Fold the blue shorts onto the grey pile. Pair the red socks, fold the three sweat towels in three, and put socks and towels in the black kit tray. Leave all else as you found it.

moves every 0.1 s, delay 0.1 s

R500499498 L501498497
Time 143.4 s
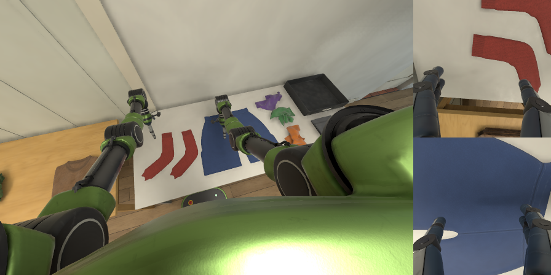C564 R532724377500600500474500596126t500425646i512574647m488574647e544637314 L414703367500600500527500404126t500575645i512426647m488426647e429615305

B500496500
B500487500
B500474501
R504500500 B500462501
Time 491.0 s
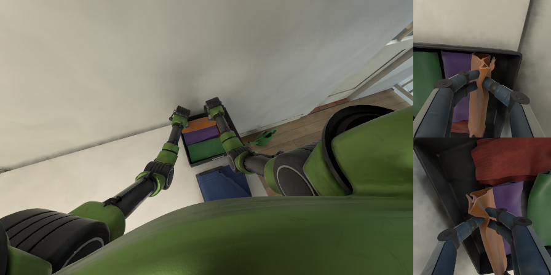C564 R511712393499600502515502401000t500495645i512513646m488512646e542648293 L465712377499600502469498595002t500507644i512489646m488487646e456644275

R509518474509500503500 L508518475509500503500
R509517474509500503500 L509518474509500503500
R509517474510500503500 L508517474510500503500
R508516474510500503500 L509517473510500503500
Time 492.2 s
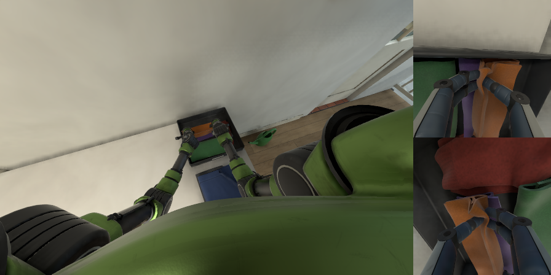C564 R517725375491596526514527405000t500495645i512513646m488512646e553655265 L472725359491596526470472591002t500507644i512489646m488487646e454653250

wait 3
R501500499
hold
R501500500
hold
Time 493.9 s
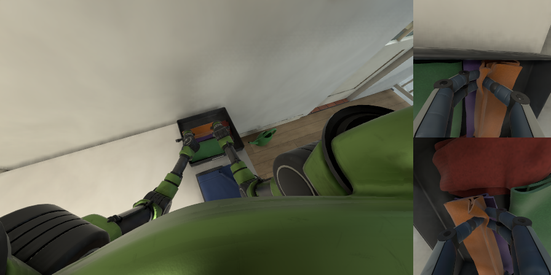C564 R518725372490595529513531406000t500495645i512513646m488512646e554655261 L472725356490595529470470590002t500507644i512489646m488487646e454654246

hold
hold
hold
R500500498499500500500t500518490i500485494m500485494 L500500498t500483491i500513494m500515494
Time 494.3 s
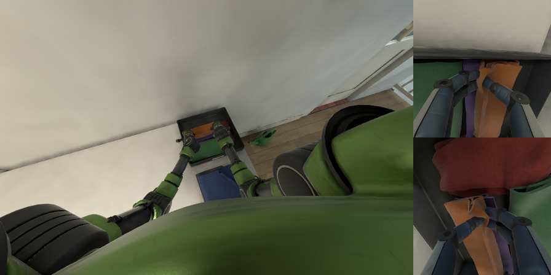C564 R518725372490595530513531406000t500495645i512513646m488512646e554655260 L473725356490595529470469590002t500507644i512489646m488487646e454654246

R500501497t500501497i500497498m500498498 L500500497t500499498i500500498m500502498
R501500496t500481500i500512500m500513500 L500500496t500517501i500486500m500488500
R501500496t500479501i500517501m500518501 L501499496t500523501i500482500m500483500
R502499495499500500500t500474501i500518501m500518501 L501499495499500500500t500523502i500482501m500483501
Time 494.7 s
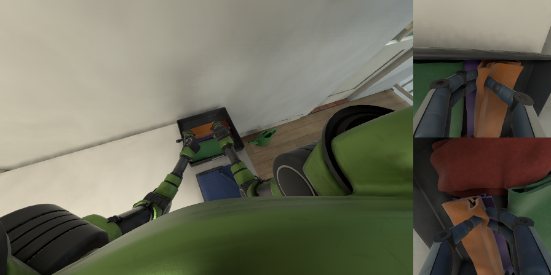C564 R519726371490595529513530406015t500486644i512518646m488518646e554655260 L473726355490595529470469590017t500516644i512482646m488482646e454654245

R502499494498500499500t500486500i500509500m500509500 L502499494498500500500t500512501i500491501m500491501
R502499494497500499500t500494500i500503500m500503500 L502500493497500499500t500503500m500497500
R501499493496500498500 L502500493496500498500
R501499493495500498500t500501500 L502499493495500498500
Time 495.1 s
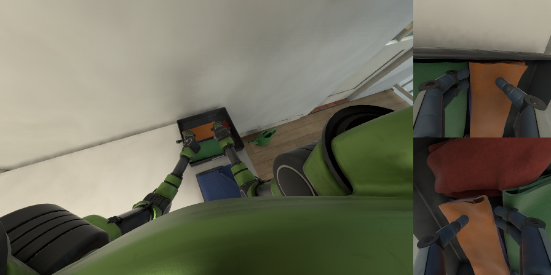C564 R519726370491596526513527405045t500468645i512530646m488530646e555655259 L473726353490596527470472591045t500532646i512469647m488470647e453654245

R502499492495500498500t500501500 L502499492494500498500
R503499492495500498500 L503499492494500498500
R503499491494500498500 L503499491495500498500
R503498490494500498500 L503498491495500498500
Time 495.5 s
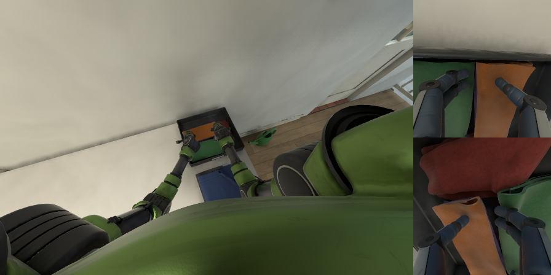C564 R520726367493598520514521403044t500469645i512530647m488530647e555655259 L474726351493598520469479593045t500531645i512469647m488470647e453654245

R503497490495500498500 L503497490495500498500
R503495490496500499500 L503496490495500498500
R502495491497500499500 L502495491
L502496494
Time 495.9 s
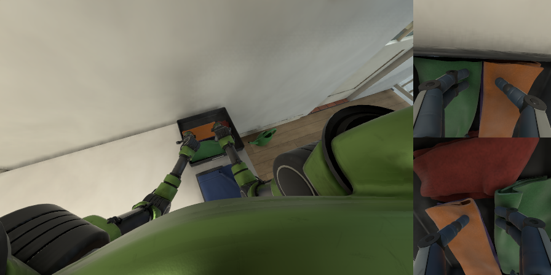C564 R521725364495599514514515402044t500469645i512530647m488530647e555655258 L475725347495599514469485594045t500531645i512469647m488470647e453654244

L501497497499500500500
R500499498499500500500
hold
hold
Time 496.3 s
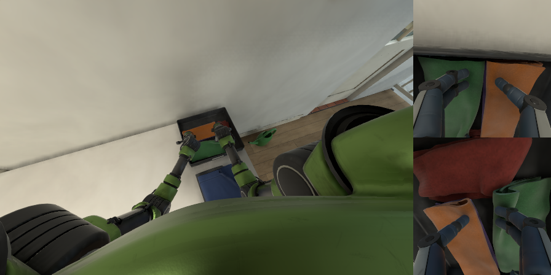C564 R522724363495599513514514402044t500469645i512530647m488530647e555655258 L476724346495599513469486594045t500531645i512469647m488470647e453654244

R499499503501500500500 L500496499
R498499506502500500500 L500492499499500499500
R497500511504500501500 L500487499
R495499514504499501500 L499484500498500499500
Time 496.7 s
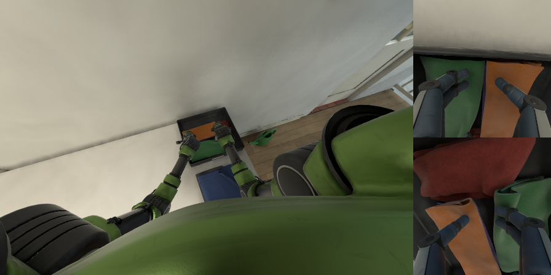C564 R521724364495599514514515402044t500469645i512530647m488530647e555655259 L476723346496599512469487594045t500531645i512469647m488470647e453654244

R495498515504499501500 L498482499
R495496512503500501500 L498481499498500499500
R497491508501500501500 L497482498498500499500
R498485504498500500500 L498483498498500499500
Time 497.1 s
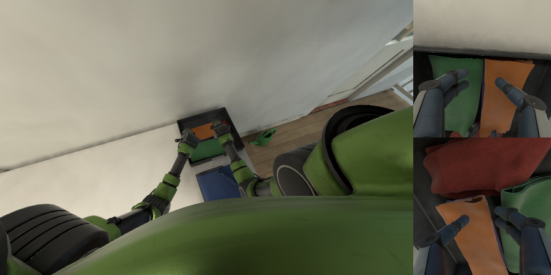C564 R520724369494598518514519403044t500469645i512530647m488530647e554655261 L475716346497599510468489594045t500531645i512469647m488470647e453655243

R499482501497500499500 L497484498498500500500
R499481499496500498500 L497484498498500500500
R500481497496500498500 L497485498498500499500
R500480495495500498500 L498486498498500499500
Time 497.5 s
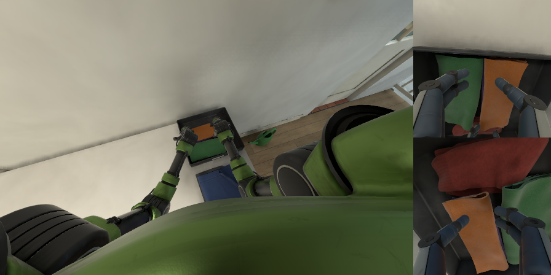C564 R519718370495599514515515402044t500469645i512530647m488530647e553655263 L474711346497600508468492594045t500531645i512469647m488470647e452655243

R501481493495500498500 L497488497
R501482492496500499500 L497489497499500500500
R501484492497500499500 L497491497499500500500
R501486492497500499500 L498493497
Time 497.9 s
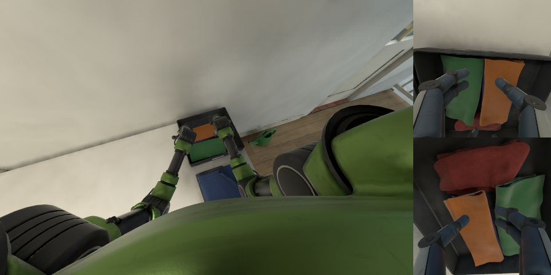C564 R520711368497600509515510402044t500469645i512530647m488530647e553655264 L473707345498600506468494595045t500531645i512469647m488470647e452655243

R501489493 L498495497499500500500
R501492494
R501496496499500500500
L500499499
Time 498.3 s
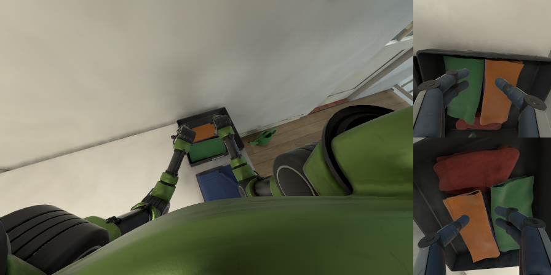C564 R520708366498600507515507401044t500469645i512530647m488530647e553655263 L473705345498600505468495595045t500531645i512469647m488470647e452655243

R500499499
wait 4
L501499499
hold
hold
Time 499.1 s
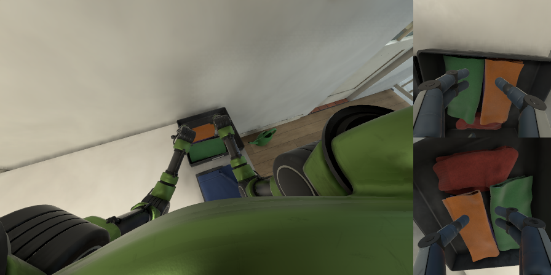C564 R520708365497600506515507401044t500469645i512530647m488530647e553655263 L473705345498600505468495595045t500531645i512469647m488470647e452655243

hold
R501491496499501499500t500496500i500505500m500504500 L495492495499499499500t500504500i500496500m500495500
R502481494498502499500t500487500i500513500m500513500 L490483491t500513500i500488500m500487500
R504470490496502498500t500479500i500521500m500521500 L484472485498498499500t500520500i500480500m500480500
R506463487496503498500t500482500i500519500m500519500 L479466480497498499500t500518500i500481500m500482500
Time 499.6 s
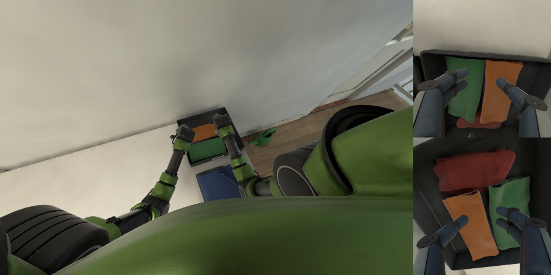C564 R520705365498600505514506401053t500464645i512535647m488534647e553655263 L472703343499600504467496594053t500536645i512466647m488465647e452655242

R507461484496503498500t500489500i500512500 L475464476497497499500
R509463481497504499500 L473466472497496499500
R511467479498504499500t500498500 L470471469498495500500
R512471478499505500500 L469474467499495500500
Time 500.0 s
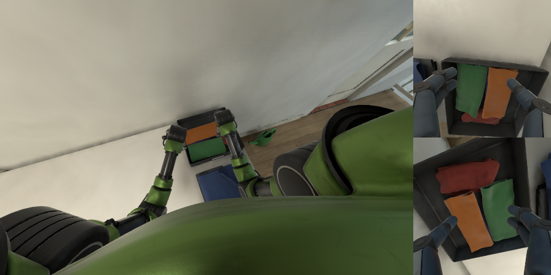C564 R523693360500600501510501401088t500447646i512553647m488552647e554655262 L464691336500600501464499593088t500553646i512447647m488448647e450655237

R514475477499505500500 L468477466499495500500
R515477475499505500500 L467479465499495500500
R516479475499505500500 L467481465499495501500
R516481474500504500500 L467482464500495501500
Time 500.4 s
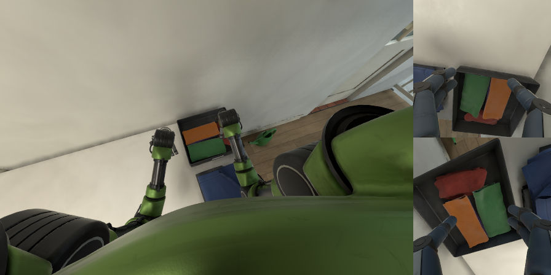C564 R528683352500600500505500400090t500446646i512553647m488553647e555655257 L453683325501600500459500591089t500554645i512447647m488448647e448655228

R517483474500504499500 L467484463500495501500
R518485473500504499500 L467486462500495500500
R519487473499505500500 L466489462499495500500
R519490473499505500500 L467491462499495500500
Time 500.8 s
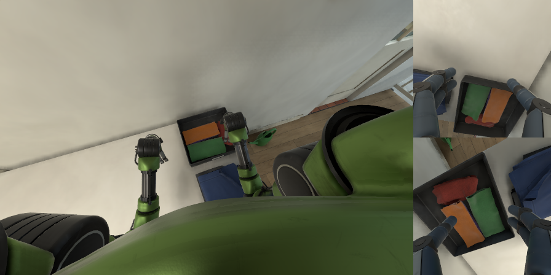C564 R534677343500600501499501400090t500446646i512553647m488553647e558655250 L441677312500600501453500588089t500554645i512447647m488448647e448654216

R518493474500504500500 L469494465499495501500
R516495476500504499500 L473496468500496501500
R513497481 L479497475500497501500
R510498486500502500500 L484498481
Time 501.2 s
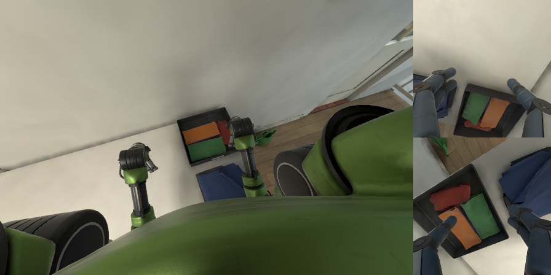C564 R540674335500600500494500400090t500446646i512553647m488553647e560653241 L430674300501600500448500586089t500554645i512447647m488448647e452652206

L491499490500498500500
hold
hold
R500500500
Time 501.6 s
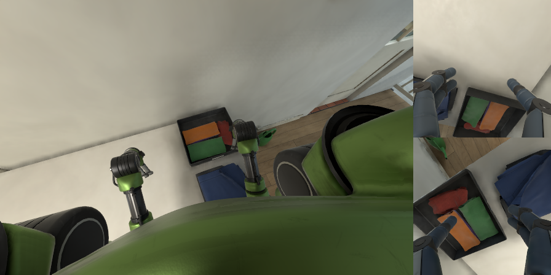C564 R542674331500600500492500400090t500446646i512553647m488553647e560652237 L426674295501600500446500584089t500554645i512447647m488448647e455651203

hold
B499500500
B493500500
B482500500
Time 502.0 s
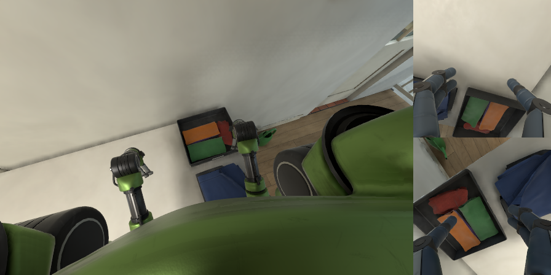C564 R542674331500600500492500400090t500446646i512553647m488553647e560652237 L426674295501600500446500584089t500554645i512447647m488448647e455651203

B468500500
B456500499
B447500499
L501498495 B441500499
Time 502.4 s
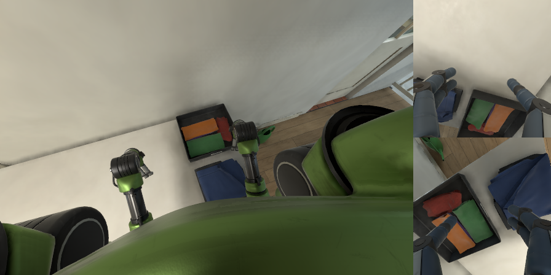C564 R543674329500600500492500400090t500446646i512553647m488553647e561652233 L426674293501600500446501584089t500554645i512447647m488448647e456650199

B438500500
B438500500
B441500499
B447500499
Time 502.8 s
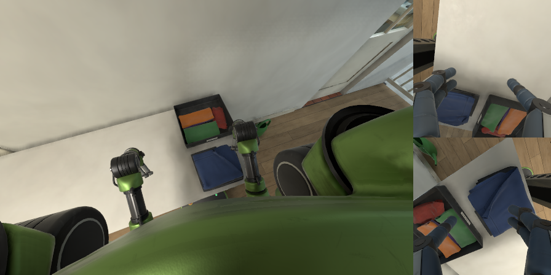C564 R542674332500600500492500400090t500446646i512553647m488553647e560652238 L425674296500600500446500584089t500554645i512447647m488448647e455651204

B456500500
B467500500
B479500499
hold
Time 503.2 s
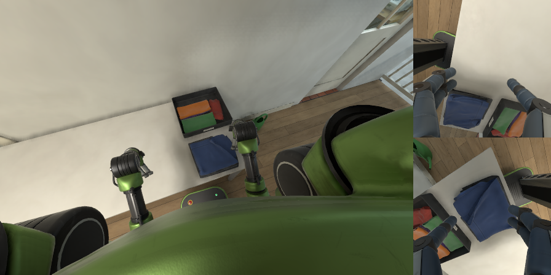C564 R542673332500600501492501400090t500446646i512553647m488553647e560652239 L425674296500600501446499584089t500554645i512447647m488448647e455651205

hold
hold
hold
hold
